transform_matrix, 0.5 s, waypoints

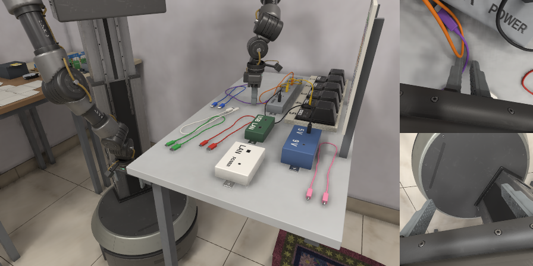R 130 -71 506, -20 6 -98, -76 -64 11, 110. L 318 443 821, 0 0 -100, 69 -72 0, 14. Base. Camera 1084 -253 1239, -76 43 -48, 51 86 -4
right matrix: 0.619 -0.760 -0.197 0.130 -0.766 -0.640 0.064 -0.071 -0.175 0.111 -0.978 0.506; gripper: 0.110
left matrix: 0.724 0.690 0.001 0.318 0.690 -0.724 0.005 0.443 0.004 -0.003 -1.000 0.821; gripper: 0.014
base: 0.000 0.000 0.000

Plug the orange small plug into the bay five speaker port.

left matrix: 0.725 0.689 0.003 0.319 0.689 -0.725 0.005 0.443 0.005 -0.001 -1.000 0.812; gripper: 0.000
